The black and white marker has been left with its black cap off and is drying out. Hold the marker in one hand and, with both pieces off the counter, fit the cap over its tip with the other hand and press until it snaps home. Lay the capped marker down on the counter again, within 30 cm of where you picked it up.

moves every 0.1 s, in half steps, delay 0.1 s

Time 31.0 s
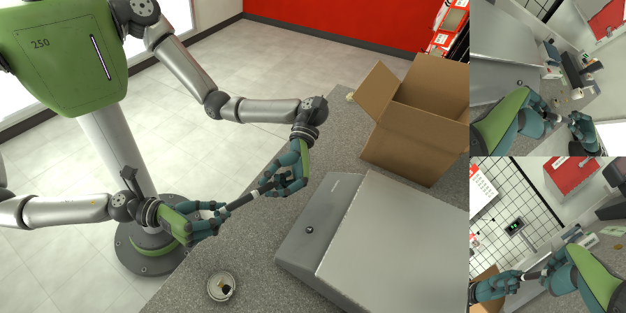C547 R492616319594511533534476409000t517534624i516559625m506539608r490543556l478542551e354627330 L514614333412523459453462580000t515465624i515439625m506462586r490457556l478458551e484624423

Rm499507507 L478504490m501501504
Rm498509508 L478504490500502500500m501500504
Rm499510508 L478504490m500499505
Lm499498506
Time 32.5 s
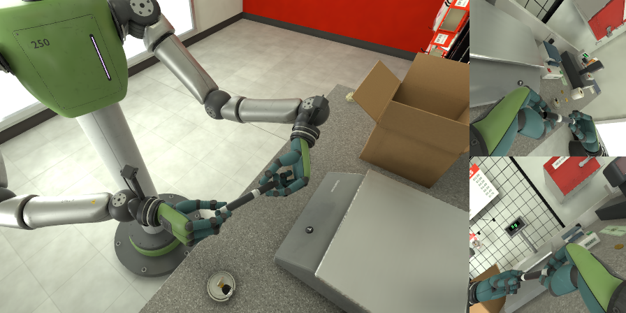C547 R492616320594510533535476409000t517535624i516560626m505541609r490543556l478542551e355627330 L515614333412523460454462580000t516465624i515439625m506464589r490457556l478458551e485624423

hold
L500500500
Rm500502504
Rm500503504 L500500500
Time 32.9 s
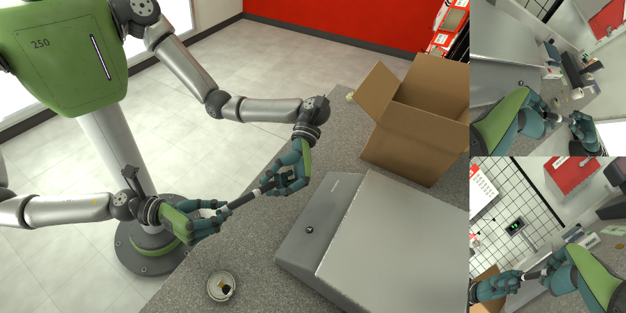C547 R492616320594510533535476409000t518535624i516560626m505540609r490543556l478542551e355627330 L516614334411523460454462580000t516465624i515439625m506464589r490457556l478458551e485624423

Rm500504505 L504498501
Rm499506506 L506498502
L507500505m500499505
L507500505m500498506
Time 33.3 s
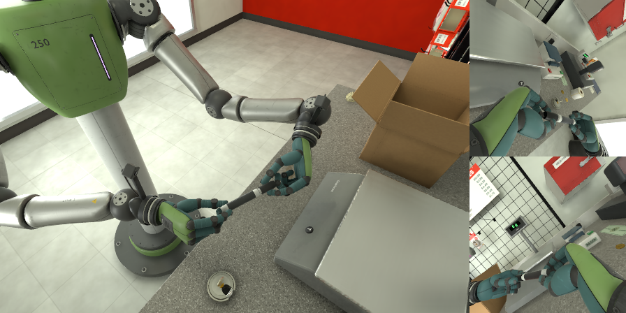C547 R493616320594510533535475409000t518535624i516560626m505540610r490543556l478542551e355628330 L516614334411523460454462580000t516465624i515438625m506463589r490457556l478458551e485623423

Lm499497507
L506498502m499496507
Lm499495508
Lt502470486m500494508
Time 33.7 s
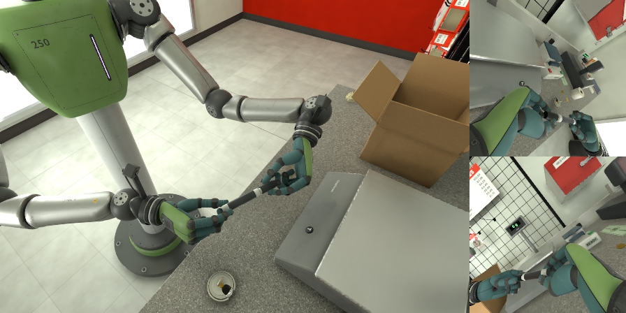C547 R493616320594510533535475410000t519535624i516560626m505540610r490543556l478542551e355627330 L516614334411523460454462580000t517465624i515438625m505464591r490457556l478458551e486623423

Rm500496494
Rm500492491
hold
hold
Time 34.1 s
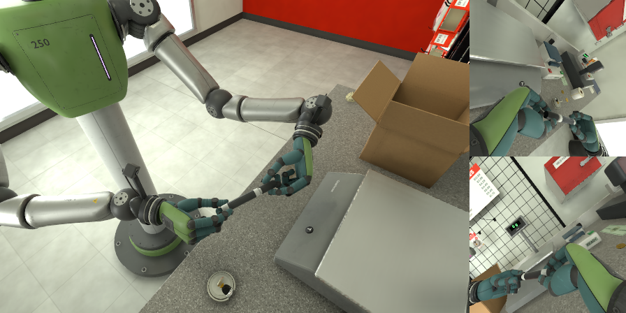C547 R493616321594510533535476410000t519534624i516559626m505535604r490543556l478542551e355627330 L516614334411523460454462580000t518465624i515438625m506460595r490457556l478458551e486623423

hold
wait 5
Lt500484495i502515495m500501500
Lt500499500i500501500m500499500
Lt500501500i500499500m500499500
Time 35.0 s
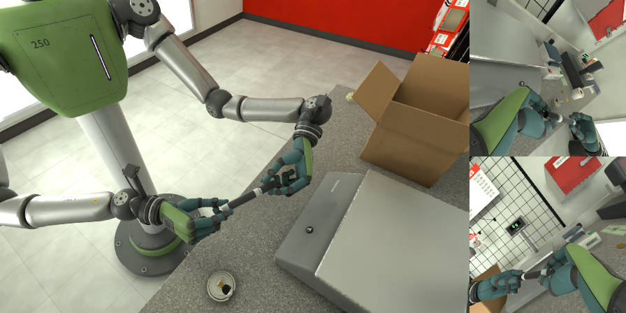C547 R493616321594510533535476410000t519534624i516559626m505533602r490543556l478542551e355628330 L516614334411523460454462580001t518465624i515438625m506461595r490457556l478458551e486623423

Lt500501500i500498500
Lt500501499i500498499
Lt500503500i500498500m500501499
Lt499509500i500492500m500500491r500502504l500501501
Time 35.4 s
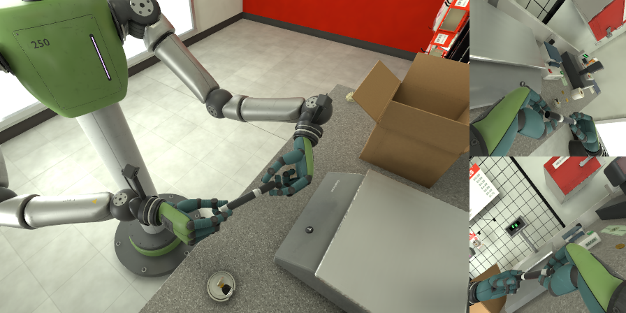C547 R493616320594510533535476409000t519535624i516559626m505533602r490543556l478542551e355628330 L517614334411523460454462580006t518468624i515435625m506459595r490457556l478458551e486623423

Lt498509500m500500489r500501504l501502505
Lt498506500m500499488r500502507l500502504
Li499500500m500498490l500500504
Lt499501500m500499494r500501505l500501504
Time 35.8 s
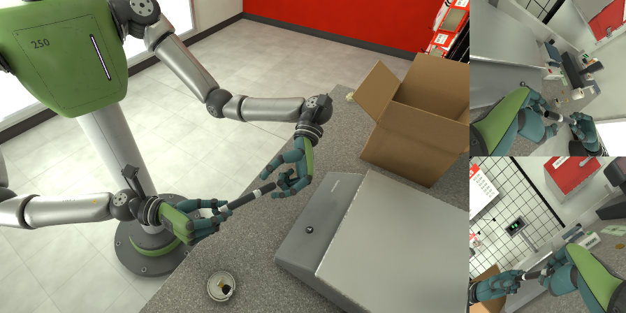C547 R493616320594510533535476409000t519535624i516559626m505533602r490543556l478542551e355628330 L517614334411523460454462580018t516476624i515428625m506459582r490459562l478460555e486623423

Lr500500502l501501504
Li500501500m500500498r500500502
Lt499500500
hold
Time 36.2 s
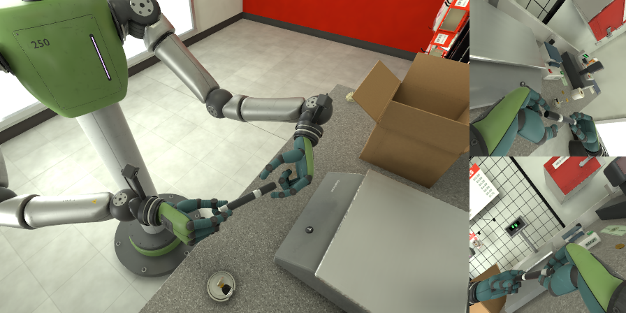C547 R493616320594510533535476409000t519535624i516559626m505533602r490543556l478542551e355628330 L517614334411523460454462580018t516477624i515430625m506458576r490460566l479461559e486623423

R492502499500502500500 L508500503t499506500i500494500m500499499
R475508498502506501500 L522496510t500512500i500488500
R476516508506514502500e481526523 L535492521501500498500t500516500i500484500m500499499
R491522531509524505500e503540546 L544488531500502494500t500514500i500487500
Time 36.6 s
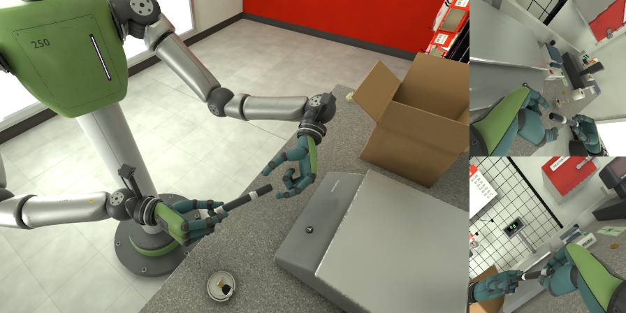C547 R489618320595511528530478407000t519535624i516559626m505533602r490543556l478542551e352630332 L521613337412524460453462580035t515487624i515418625m506457575r490460566l479461559e488621424

R508526550511532506500e527546563 L536490536503504486500
R512530555511534506500 L516488538506506479500
R512528555511534506500 L497490537507508475500
R513528558513536507500e550530575 L493492538506508472500
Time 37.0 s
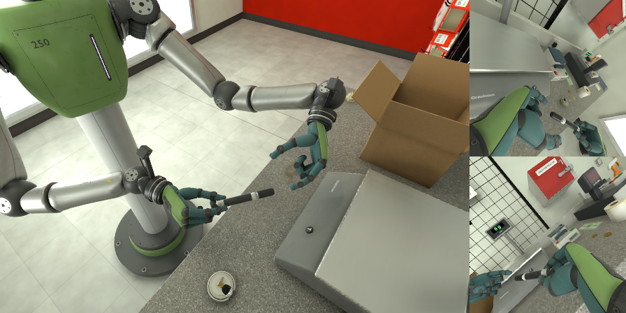C547 R491624330599514505507486401000t519535624i516559626m505533602r490543556l478542551e358640347 L526612345414538465452466581047t515496624i515411625m506457575r490460566l479461559e493618428

R513528558513536507500e555520573 L494492536506508472500
R514530556513536507500e558508563 L492492533507508475500
R515534552511536506500e560494545 L493492531506506477500
R515538546511534506500e563484531 L494492530504506478500
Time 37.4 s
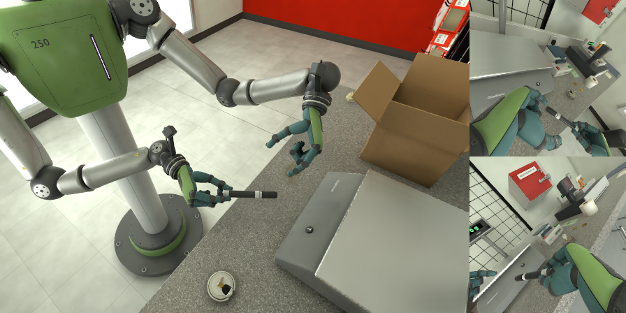C547 R493631342596519480481495402000t519535624i516559626m505533602r490543556l478542551e371642360 L524611353422555471450472582047t515496624i515411625m506457575r490460566l479461559e494619434

R516546533509528505500e557478518 L493494525504506482500
R517554517507520505500e547476504 L495496520503506484500
R514552503505512504500e533476491 L497496514502504488500
R510540497e522480485 L498496512503502492500
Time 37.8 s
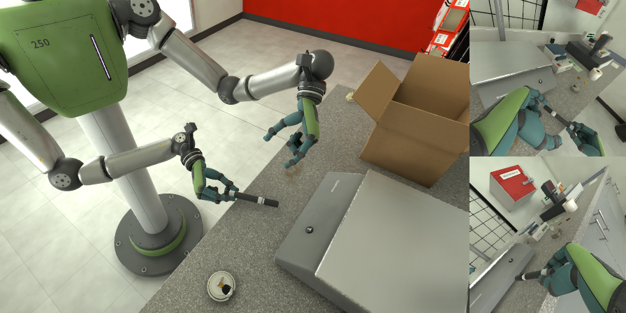C547 R496642346591523466465499406000t519535624i516559626m505533602r490543556l478542551e381637362 L523610357428565475450477583047t515496624i515411625m506457575r490460566l479461559e495620438

R506522496502502501500e513486488 L497498508502502494500
R503510499e506494494
hold
R500500500
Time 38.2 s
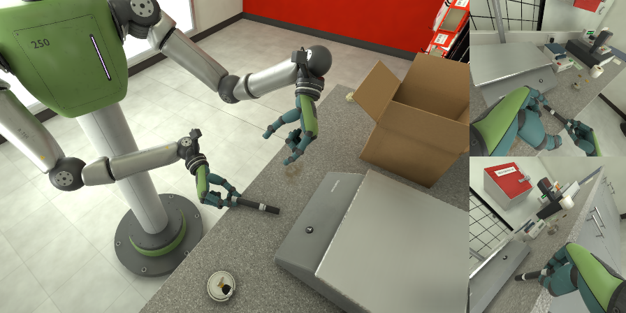C547 R497645345591523465464500407000t519535624i516559626m505533602r490543556l478542551e383635361 L523610358430567477450477584047t515496624i515411625m506457575r490460566l479461559e495620439

hold
Rt500516494i503484494
R500502500t500499500i500499500m500499500e503494492
R500504500i500501500m500500501e503494491
Rt500499500i499502500m500501500
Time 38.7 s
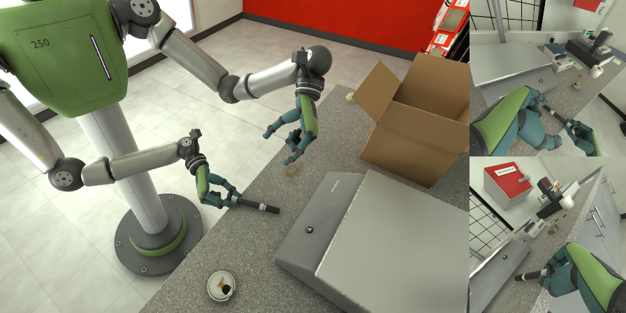C547 R497645345591523465464500407000t519532624i516561626m505533602r490543556l478542551e383634359 L523610358430567477450477584047t515496624i515411625m506457575r490460566l479461559e495620439

Rt500499500m500500499
Rt500498500i499503500m500500497
Rt498492500i499509499m500502486r500499502l500499501
Rt497491500i500512499m501505479r500498506l501498505
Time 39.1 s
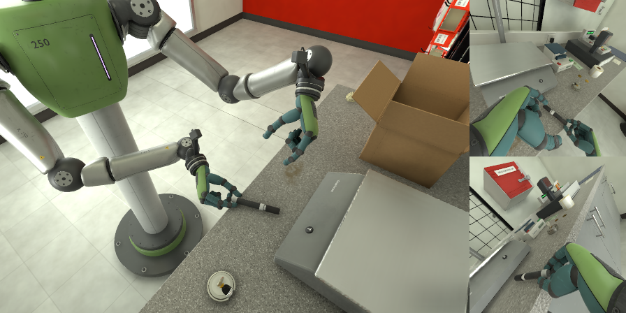C547 R497645345591523465464500407005t519529624i515563625m505534597r490543556l478541551e383634359 L523610358430567477450477584047t515496624i515411625m506457575r490460566l479461559e495620439

Rt497494500i499512499m501506482r500498504l500498504
Rt498498500i500508500m500506489r500499506l500499503
Ri499504500m500503496r500499505l501498503
Rt499504499i500499500m500504496l501500504
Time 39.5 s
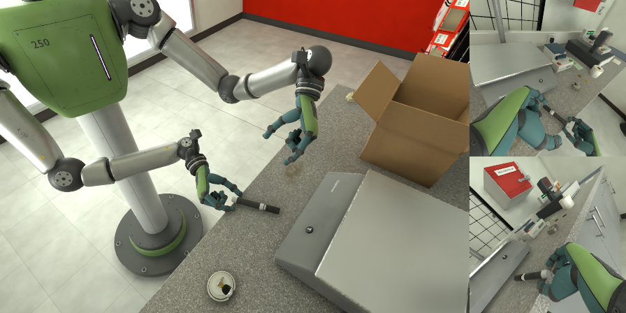C547 R497645345591523465464500407020t516523624i515574625m506541577r490541563l478539556e383634359 L523610358430567477450477584047t515496624i515411625m506457575r490460566l479461559e495620439

Rt500509498i501492499m500502496r500500501l501501502
Rt500511498i501489499m500500496r500500497l500501498
Rt500510498i501490499m500500497
Rt500507499i500492499m500500497r500500497l500500498
